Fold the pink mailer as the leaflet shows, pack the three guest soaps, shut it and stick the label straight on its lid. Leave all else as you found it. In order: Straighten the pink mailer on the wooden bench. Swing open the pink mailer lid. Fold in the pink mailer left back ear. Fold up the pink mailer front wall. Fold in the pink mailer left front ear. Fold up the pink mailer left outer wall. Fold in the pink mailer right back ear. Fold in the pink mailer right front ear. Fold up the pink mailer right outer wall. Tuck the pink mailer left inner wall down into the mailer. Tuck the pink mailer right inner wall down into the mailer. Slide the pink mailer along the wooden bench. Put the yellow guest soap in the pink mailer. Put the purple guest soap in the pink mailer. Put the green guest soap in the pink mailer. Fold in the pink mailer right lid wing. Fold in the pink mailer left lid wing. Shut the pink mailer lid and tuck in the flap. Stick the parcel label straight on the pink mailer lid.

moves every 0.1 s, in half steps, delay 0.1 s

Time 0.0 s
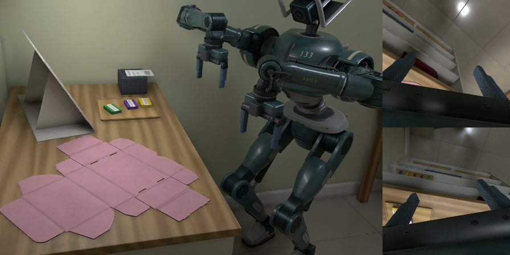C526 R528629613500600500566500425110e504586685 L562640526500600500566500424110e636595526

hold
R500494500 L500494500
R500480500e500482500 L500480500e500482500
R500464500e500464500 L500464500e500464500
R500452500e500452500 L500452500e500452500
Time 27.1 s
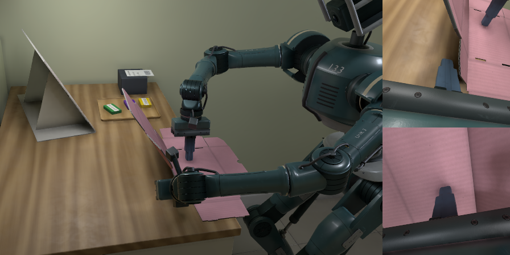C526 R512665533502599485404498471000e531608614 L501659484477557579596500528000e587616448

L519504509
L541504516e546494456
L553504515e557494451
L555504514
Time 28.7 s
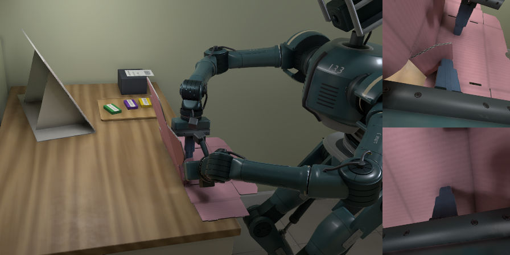C526 R512665533502599485404498471000e531608614 L517658505477557579596500528000e599615438

L554498470488496503500
L560498487478494506500
L561500518464490508500e544440471
L557502542452488511500e513420485
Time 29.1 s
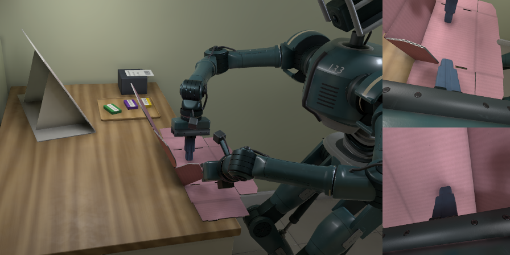C526 R512665533502599485404498471000e531608614 L529657500473565571595506531000e610611431

R499536512503502496500 L554500554451488514500e488412497
L554502554453488513500e469426510
L553504552454486510500
L555504556450484512500
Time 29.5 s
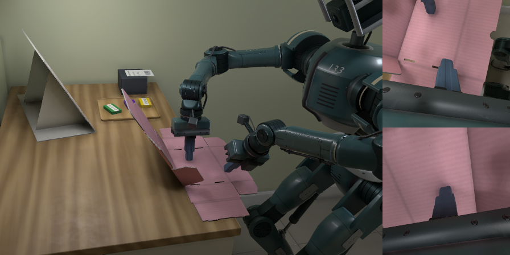C526 R512665533503599485404498471000e531608614 L542657511460582542590527533000e610595430

L557502561443482516500
L557502561444482517500
L554504559448484516500
L549512552451484514500
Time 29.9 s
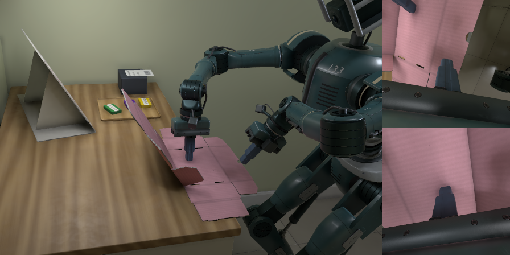C526 R512665533503599485404498471000e531608614 L553657522449586509584547529000e587591444

L533540542463488511500e406528652
L514568531477492507500
L490570511488496503500
L471552500
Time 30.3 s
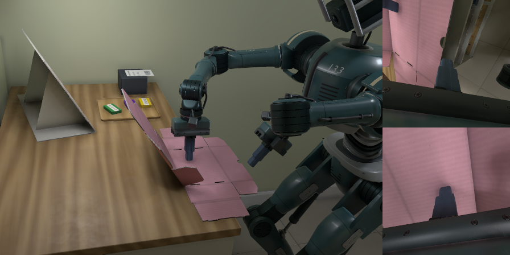C526 R512665533503599485404498471000e531608614 L561666531442579481576561521000e567596474

L464516493
L470482492504502500500
L478456495509502500500
L477444493511500504500
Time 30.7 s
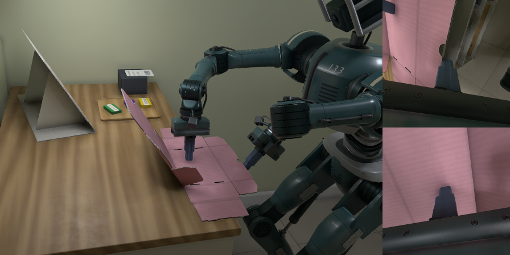C526 R512665533502599485404498471000e531608614 L556668530442579481576561521000e567598473

L467444491514500502500
L459448488516500501500
L449454486517500499500
L443462482518500496500
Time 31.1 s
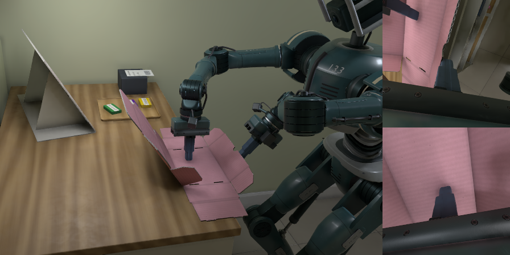C526 R512665533502599485404498472000e531608614 L551658529441580489576559526000e572591464

L440472480515500495500
L437482479512500492500
L437494479507500492500
L437504479506500493500
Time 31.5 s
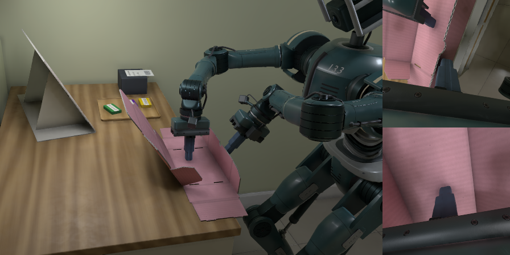C526 R512665533502599485404498472000e531608614 L539652525446584499580551532000e579588454

L441518481503500492500
L448524483503500492500
L466518489
L484508494
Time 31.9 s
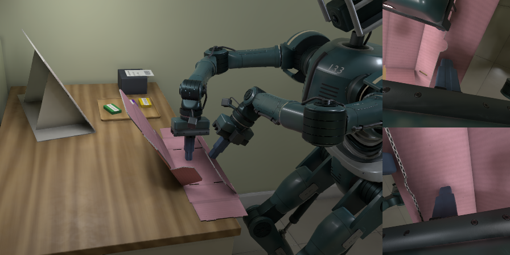C526 R512665533502599485404498472000e531608614 L529656522451587501583546533000e580590452

hold
hold
hold
hold
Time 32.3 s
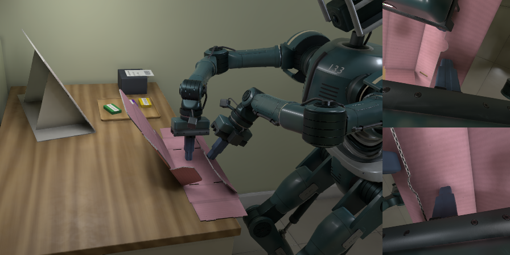C526 R512665533502599485404498472000e531608614 L529656522451587501583546533000e580591452

L513490505498502505500
L536480510497502508500
L556482516495500509500
L563494512494500507500
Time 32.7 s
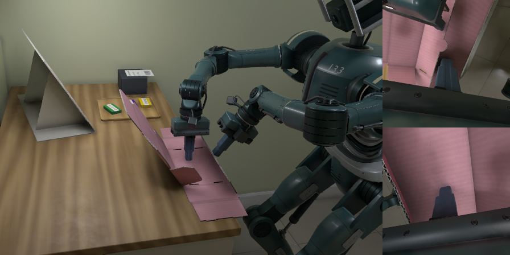C526 R512665533502599485404498472000e531608614 L534653523448585500581549532000e580589452

L568506495498502496500
L569512468503502483500
L569518444510504473500
L561520432512506468500
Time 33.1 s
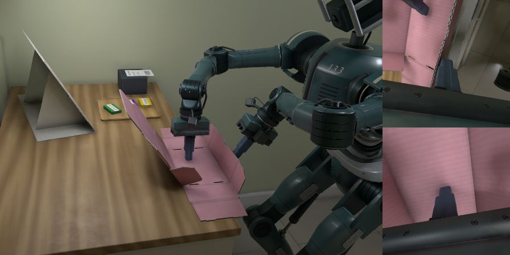C526 R512665533502599485404498472000e531608614 L548653520452588501583546531000e583589449

L542524419511506471500e600502427
L518526412509504476500
L495528423
L478526444499500498500
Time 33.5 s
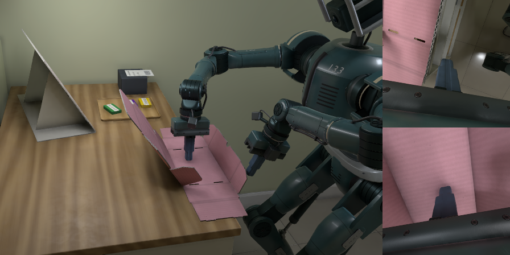C526 R512665533502599485404498472000e531608614 L556657505468594508591528531000e603591433

L462518465495498509500
L452508478494498511500
L447494490497498508500
R502536510503500496500 L446486499
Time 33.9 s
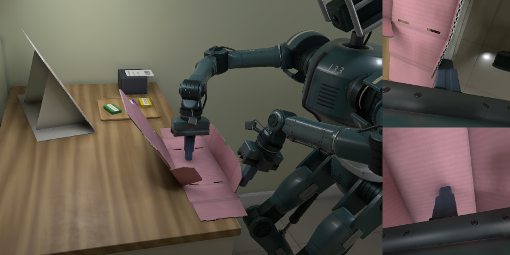C526 R512665533502599485404498472000e531608614 L549661497464593507590532531000e608593431

R502532510489500492500 L447482509
R502530510474502488500 L452484520e458484524
R502528510467502487500 L458488533
R502526510470502488500 L467494542
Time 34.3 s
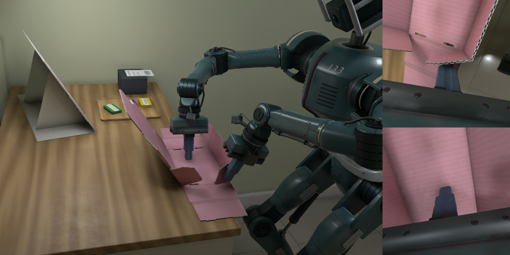C526 R512664533506596472404498472000e532610619 L539657499464593506589533531000e601591434

R502528510482500491500 L477500546
L488502545
R502530508503500496500 L492502530
L499504507
